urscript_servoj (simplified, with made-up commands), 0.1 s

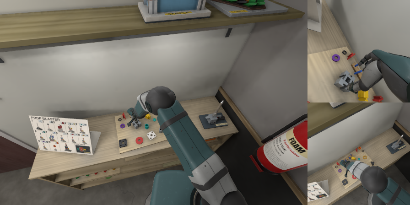R joints -43 62 91 -11 -6, 506 434 126, 4 -4 -100, 67 74 0, 45, tips 15 6 124, 15 88 125, 6 43 74. Torso joints 829. Base. Head 11 51. Camera 15 188 974, 61 12 -78, 19 -98 0
servoj([-0.7531, 1.0889, 1.5917, -0.1851, -0.0980])
rq_move(135)
set_thumb([0.015, 0.006, 0.124])
set_index([0.015, 0.088, 0.125])
set_middle([0.006, 0.043, 0.074])
set_torso([0.829])
set_base([0.000, 0.000, 0.0000])
set_head([0.1893, 0.8947])

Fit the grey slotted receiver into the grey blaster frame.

servoj([-0.7533, 1.0795, 1.5972, -0.1820, -0.0979])
set_middle([0.006, 0.044, 0.074])
set_torso([0.804])
set_base([0.000, 0.000, 0.0003])
